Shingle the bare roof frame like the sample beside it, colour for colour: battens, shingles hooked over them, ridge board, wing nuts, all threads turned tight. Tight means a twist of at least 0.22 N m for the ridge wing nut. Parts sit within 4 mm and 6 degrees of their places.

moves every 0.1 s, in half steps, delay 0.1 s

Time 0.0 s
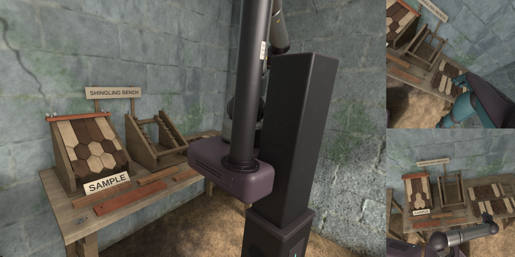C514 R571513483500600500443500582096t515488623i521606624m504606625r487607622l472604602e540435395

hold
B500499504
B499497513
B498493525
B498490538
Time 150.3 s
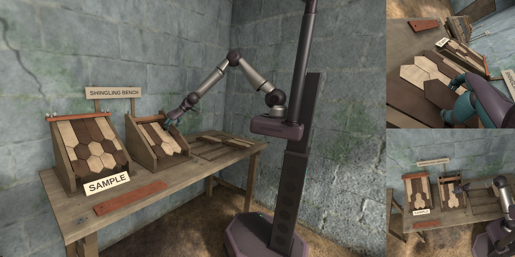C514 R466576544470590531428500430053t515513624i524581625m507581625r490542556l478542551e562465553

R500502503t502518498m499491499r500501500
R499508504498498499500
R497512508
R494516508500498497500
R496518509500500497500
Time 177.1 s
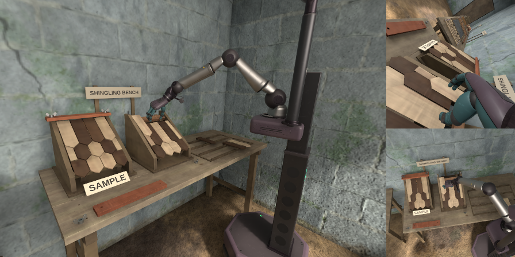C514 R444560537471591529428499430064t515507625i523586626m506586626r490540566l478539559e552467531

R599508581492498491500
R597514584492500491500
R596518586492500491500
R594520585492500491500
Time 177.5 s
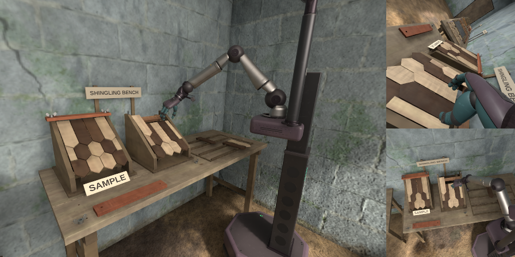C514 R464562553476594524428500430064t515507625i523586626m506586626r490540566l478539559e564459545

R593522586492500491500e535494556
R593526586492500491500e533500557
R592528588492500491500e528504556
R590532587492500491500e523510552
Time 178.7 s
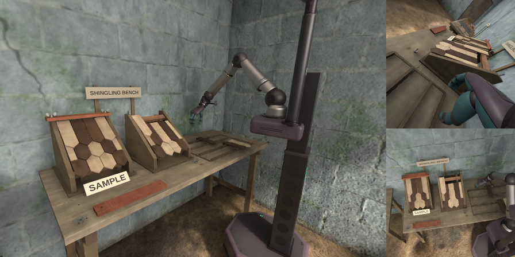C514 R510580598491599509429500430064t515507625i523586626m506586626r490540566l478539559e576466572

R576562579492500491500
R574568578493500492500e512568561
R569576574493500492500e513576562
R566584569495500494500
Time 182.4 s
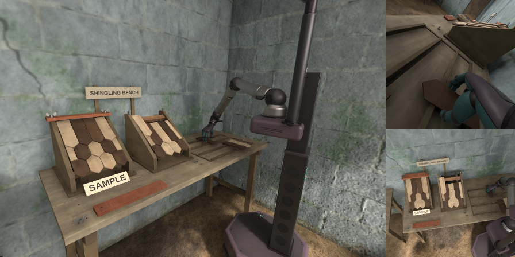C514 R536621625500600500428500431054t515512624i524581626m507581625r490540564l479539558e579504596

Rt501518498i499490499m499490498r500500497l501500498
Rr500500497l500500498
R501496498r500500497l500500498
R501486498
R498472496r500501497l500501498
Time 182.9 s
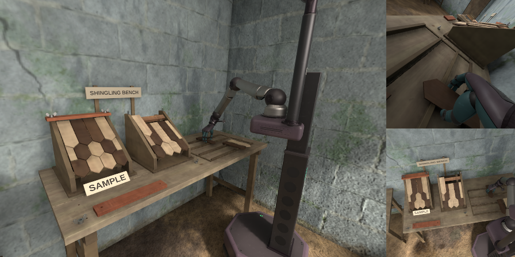C514 R536621625500600500428500431053t515513624i523581625m506581625r490540560l479540555e579503596

R488450483
R475432469502500501500
R460416453r499501498l500501498
R449408442503500502500e488416456
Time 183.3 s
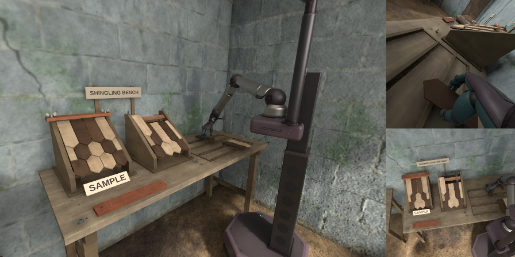C514 R534614623499600500428500431053t516513625i523581625m506581625r490541558l479540553e578497593

R442406434505500504500e490414450
R440408430506500505500r500502499l500501499e493416445
R438410426507500508500
R438412426507498508500
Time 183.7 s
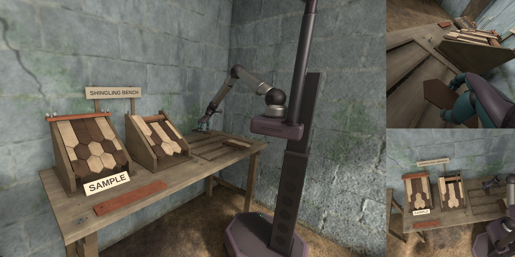C514 R522596611497600504428500431053t516513625i523581625m506581625r490543556l478542551e576477582

R436414425508498509500
R435416427508500509500
R433418425508500509500
R433418425508500509500e501448441
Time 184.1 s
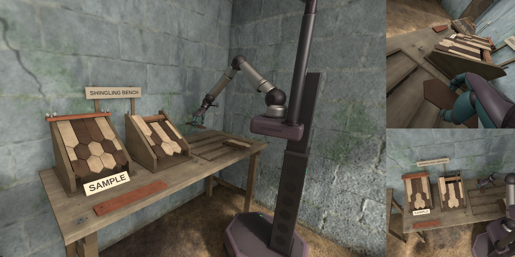C514 R512582599492599508428500430053t516513625i523581625m506581625r490543556l478542551e575467573

R432420424508500509500
R432422424508500509500
R429426425508500509500
R427428423508500509500
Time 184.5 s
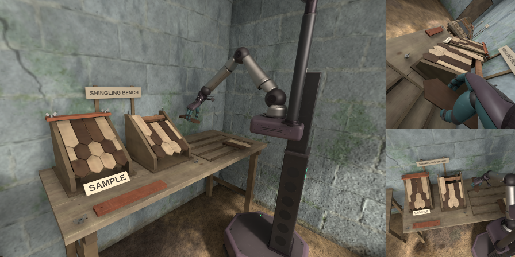C514 R497566584487598514428500431053t516513625i523581625m506581625r490543556l478542551e575457558

R426430422508500509500
R426430422508500509500e494480448
R424434421508500509500e491486451
R421438421507500510500t500518497m500491498
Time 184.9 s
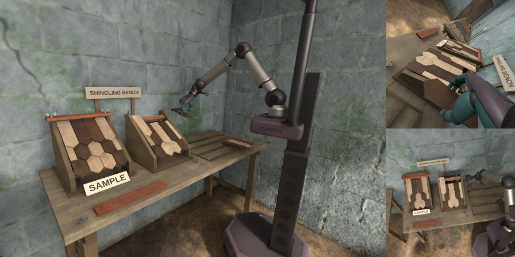C514 R483554570482596519428500431053t516513625i523581625m506581625r490543556l478542551e574453548

R418444419507498510500
R414450421510500510500
R411460422510500510500
R408470419508500509500
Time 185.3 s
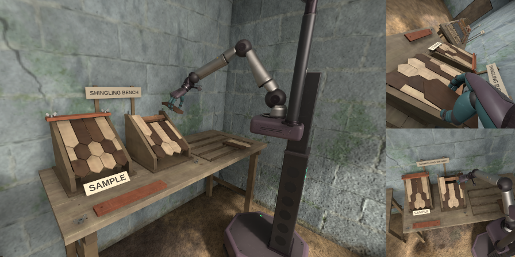C514 R467544556477594524428500430053t515513624i523581625m506581625r490543556l478542551e569453538

R406490425508500509500e447534461
R409512432507500508500
R417542448507500508500
R427566463505500506500
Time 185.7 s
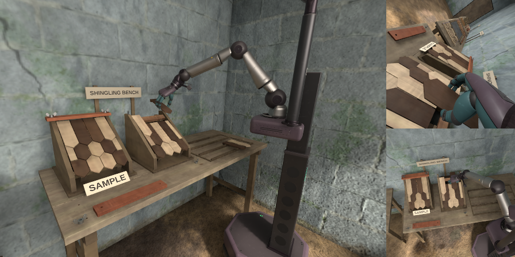C514 R449543543473592529428500430053t515513624i523581625m506581625r490543556l478542551e559460532

R443586483504500505500
R461592496502500504500
R478578503
R489554504e477536518
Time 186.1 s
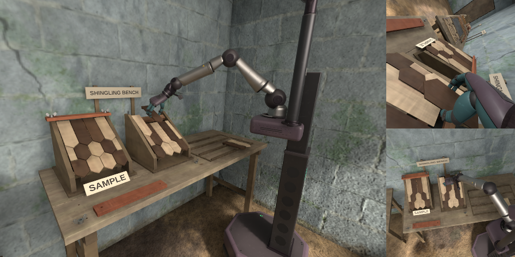C514 R439559540471590531428500430053t515513624i523581625m506581625r490543556l478542551e549472532

R496526505
hold
hold
hold
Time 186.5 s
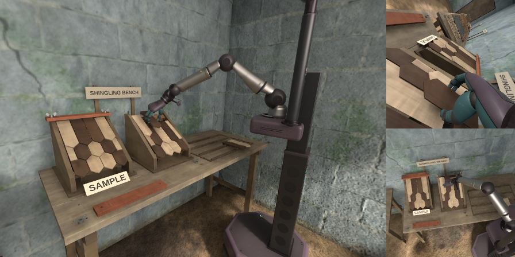C514 R437564541470590531428500430053t515513624i523581625m506581625r490543556l478542551e548474533

hold
hold
R504498501
hold
hold
R504496501
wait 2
R500506503
R498514506500498500500
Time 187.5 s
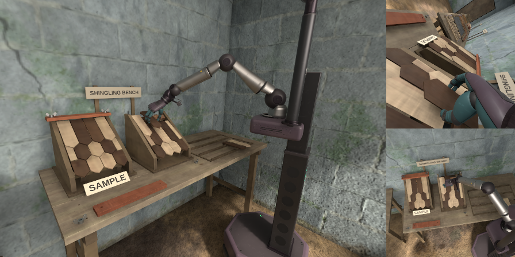C514 R438564541470590531428500430053t515513624i523581625m506581625r490543556l478542551e548474534

R496522509498498499500
R496522509
R499518504
R503512500498500499500t501514498i500493499m500493499
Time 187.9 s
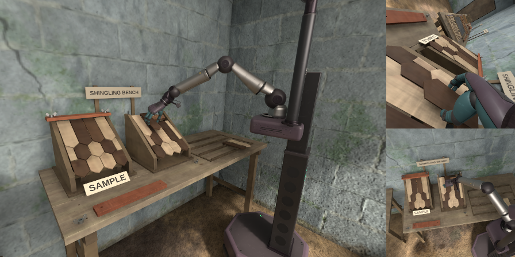C514 R437568542471591530429500430053t515513624i523581625m506581625r490543556l478542551e546478535

R505506496t500505500i500498500m500498500
Rt500499500i500501500m500501500
Rt500497500i500503500m500503500
Rt500496500i500505500m500505500
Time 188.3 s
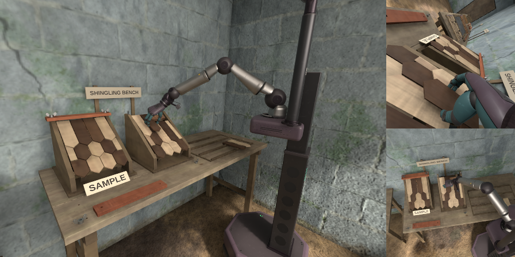C514 R437570542471591530429500430056t515511624i523582625m506582626r490543556l478542551e545478535

hold
Ri500502500m500502500r500498504l501498503
Rr500499503l500499503
R504496501r500498507l500499503
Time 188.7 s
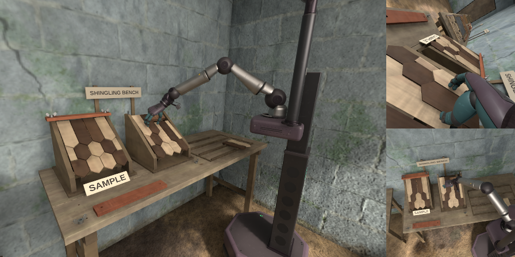C514 R437570541471591529429500430063t515508624i523586625m506586626r490543556l478542551e545478535

R510488497r500500504l501497503
R516480492r500500504l501498505
R534476495r500500502
R553482502r500500502
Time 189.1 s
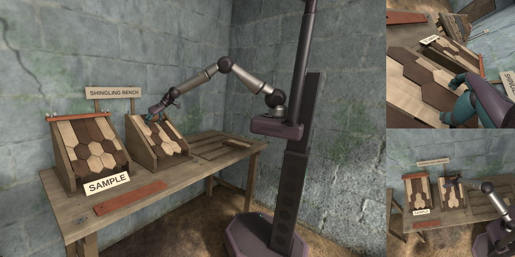C514 R438568541471591530429500430063t515508624i523586625m506586625r490542563l479538557e547475535

R581494518498500499500l500500502
R604506528r500499501e556450559
R617514537497500498500r500499501e565454573
R622520541495500496500r500499501e567462577
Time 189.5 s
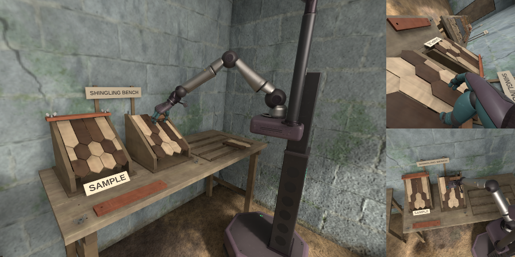C514 R450567543471591529429500430063t515508624i523586625m506586625r490541565l478539559e554467540

R621524542493500492500e564472575
R621526542492500491500e563478572
R619528544492500491500r500500501
R620530547492500491500
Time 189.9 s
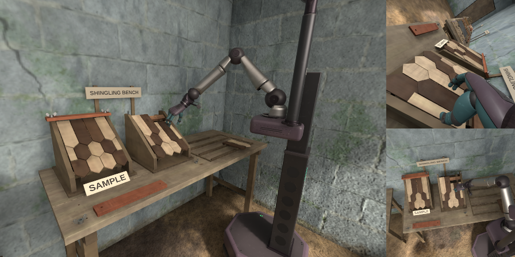C514 R472572550474593526429500430063t515508624i523586625m506586625r490540565l478539560e567461554

R620532547492500491500
R618532546492500491500
R618532546492500491500e564500555
R618532546492500491500e563504552
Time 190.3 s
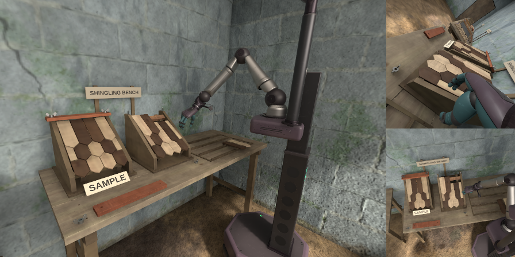C514 R496578559480596521429500430063t515508624i523586625m506586625r490540566l478539560e581460568

R617534547492500491500
R617536547492500491500
R617536547492500491500
R615536546490500490500e551510535
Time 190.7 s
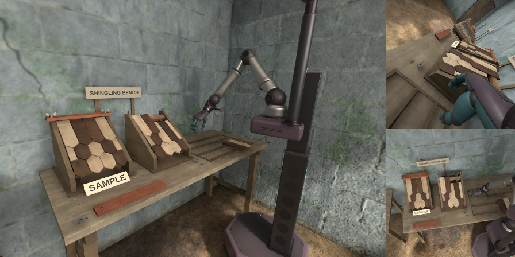C514 R517585568485598516429500430063t515508624i523586625m506586625r490540566l478539560e592460576

R615538546492500491500e549512534
R615540546492500491500e546514532
R615540546492500491500e541516528
R614540548492500491500e539518529
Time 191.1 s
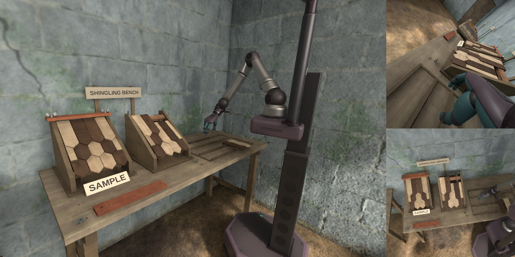C514 R538592576490599510429500430063t515508624i523586625m506586625r490540566l478539560e601463582

R614540548492500491500e536522529
R614542548492500491500e536524529
R614544548492500491500e535528531
R613546546493500492500
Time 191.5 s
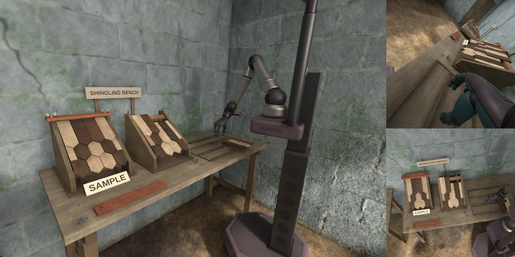C514 R556598584494600505429499430063t515508624i523586625m506586625r490540566l478539560e607466586

R611548545493502492500e517534528
R609550544495500494500
R603550542496500495500
R593550536e510544530
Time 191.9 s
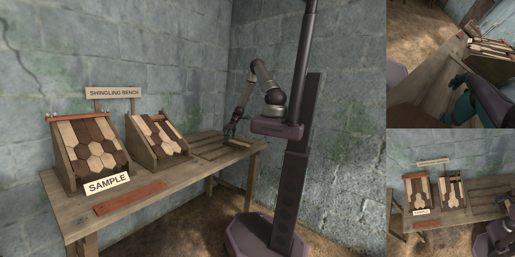C514 R577607592498600501428499430063t515508624i523586625m506586625r490540566l478539560e612472592

R568544526e502538524
R541536515501500498500e498532519
R520522507
hold
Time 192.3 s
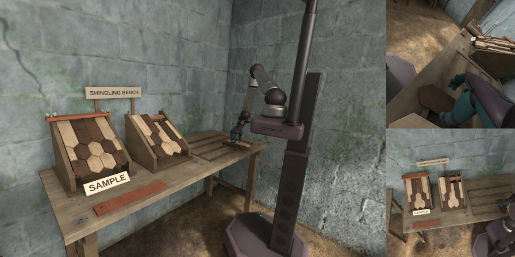C514 R590616597499600500428499430063t515508624i523586625m506586625r490540566l478539560e613480597

hold
R500498497
hold
hold
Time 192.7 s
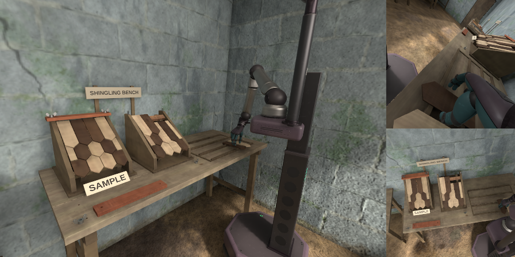C514 R591617598500600500428500430063t515508624i523586625m506586625r490540566l478539560e614481597

hold
R500498497
R498500496
hold
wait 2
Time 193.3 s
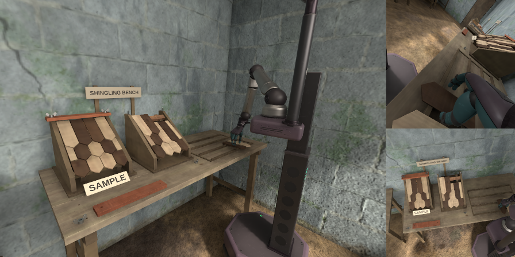C514 R590617598500600500428500430063t515508624i523586625m506586625r490540566l478539560e613481597

R501502498
R501506498
R501514498
R500520500
R500518500
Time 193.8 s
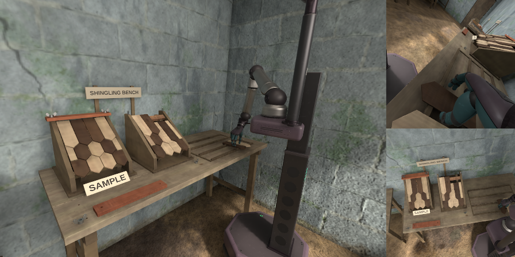C514 R590618598500600500428500430063t515508624i523586625m506586625r490540566l478539560e613482598

R500512500
R501506498
hold
hold
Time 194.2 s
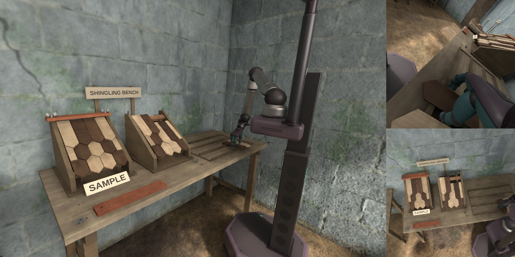C514 R590621598500600500428500430063t515508624i523586625m506586625r490540566l478539560e613484599

Rt500505500i500495500m500495500
R501500498
Rt500505500i500495500m500495500
R501500498t501500500i500495500m500495500
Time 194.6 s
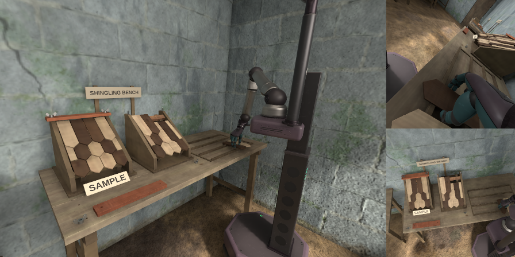C514 R590621598500600500428500430056t515511624i523582625m506582626r490540566l478539560e613485599

Rt500503500i500499500m500498500
Rt501511499i500496500m500496499r500500498l501501498
Rt501519498i500494499m500494498r500500497
Rt501519498i499493499m500493498l501501497
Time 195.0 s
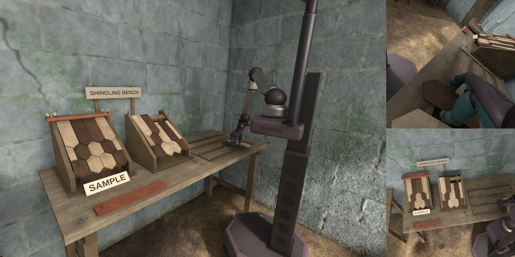C514 R590621598500600500428500430054t515511624i524581625m506581625r490540565l479539559e613485599

Rt501519498i499490499m500491498r500500497
R501500498m500490498r500500497l500500498
Rr500500497l500500498
Rr500500497l500500498
R501498498
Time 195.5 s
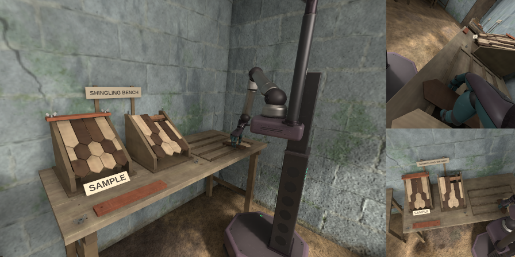C514 R590621598500600500428500430053t515512624i524580625m506580625r490540561l479540555e613485599

R500486497r500501497l500501498
R495472496
R478456489
R458444479r500501498l500501498e483450470
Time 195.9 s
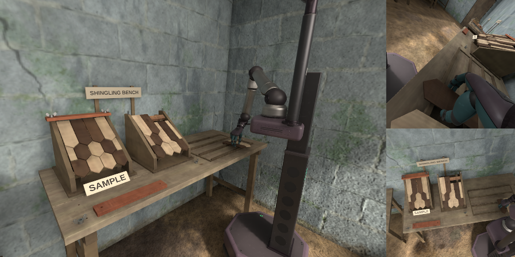C514 R589617598500600500428500430053t515512624i524580625m506580625r490541558l478541553e612481597

R431434466502500501500e476440462
R412430457505500504500
R403430453505500506500r499501499
R399432452507500508500
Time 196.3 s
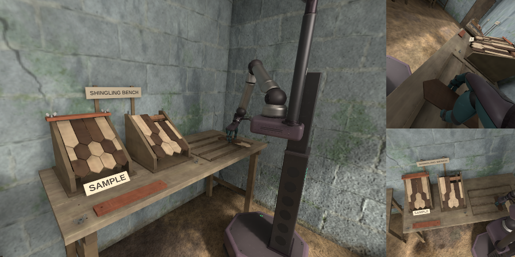C514 R577607592499600502428500430053t515512624i524580625m506580625r490542556l478542551e609473592

R397434451507500508500
R395436450508500509500e475452449
R393438450508500509500e479458452
R394440451510500510500
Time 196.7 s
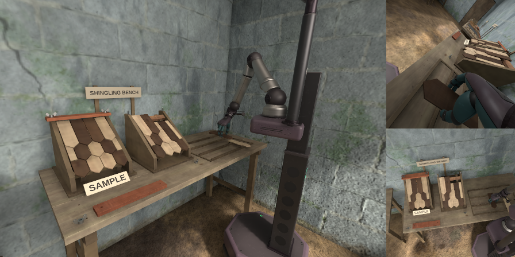C514 R558595584494600507428500430053t515512624i524580625m506580625r490543556l478542551e602463582

R394442451510500510500
R393444450509500512500
R391444452507500510500
R390444453508500509500
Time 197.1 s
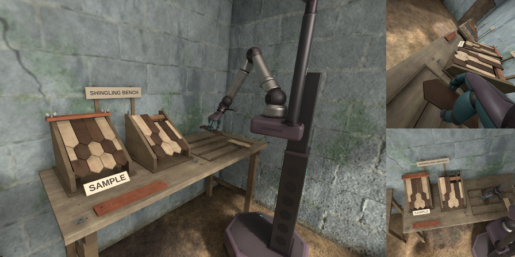C514 R538585575488599512428500430053t515512624i524580625m506580625r490543556l478542551e598456574

R390446453510500510500e470482460
R390448453510500510500e470488463
R389450455509500512500
R387450454509500512500
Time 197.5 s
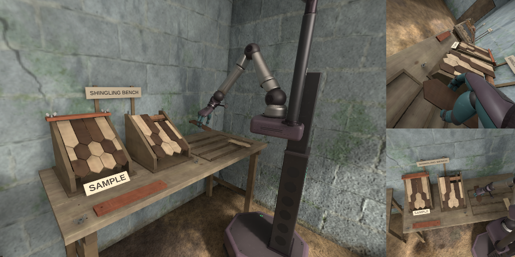C514 R517576567483597518428501430053t515512624i524580625m506580625r490543556l478542551e592452566

R386452455510500510500
R386454455510500510500
R385456457510500510500
R384460458508500509500
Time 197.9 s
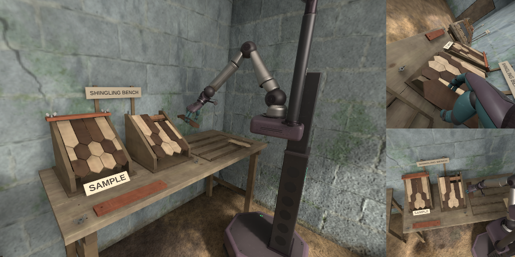C514 R496567559478595523428500430053t515512624i524580625m506580625r490543556l478542551e584451557

R383462460508500509500e441516459
R381468462508500509500e438522459
R379472465507500510500
R380482470507500508500
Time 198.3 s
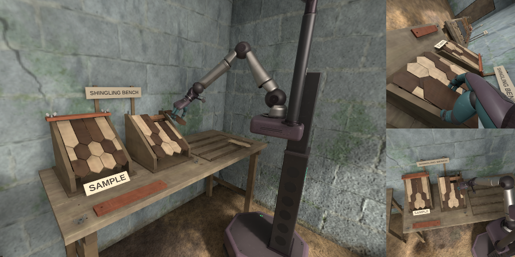C514 R474561552473592528428501430053t515512624i524580625m506580625r490543556l478542551e573454549

R384496481505500506500
R397512491
R426522502502500504500t500519497
R456524509
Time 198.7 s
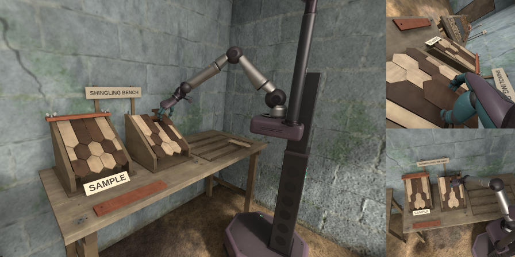C514 R453561549471591531428500430053t515512624i524580625m506580625r490543556l478542551e559462541

R483514510
hold
R503500502
hold
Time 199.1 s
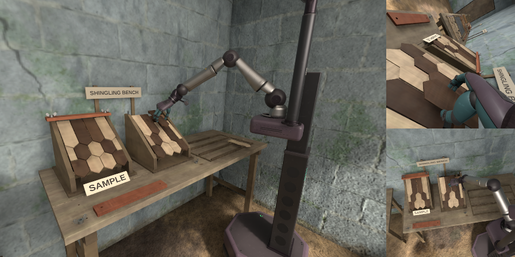C514 R449564550470590531428500430053t515512624i524580625m506580625r490543556l478542551e554467541

hold
hold
R503498500
R504498501
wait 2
R503496502
hold
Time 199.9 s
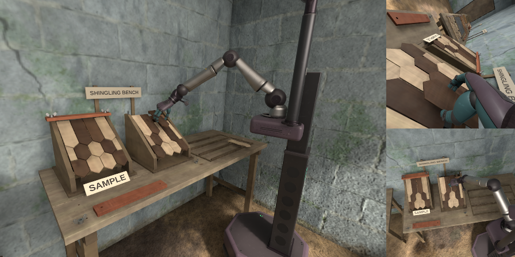C514 R449564551470590531428500430053t515512624i524580625m506580625r490543556l478542551e554467541

hold
R502502504
R499508504
R497514508498500499500
R496516509
R494518511498502499500
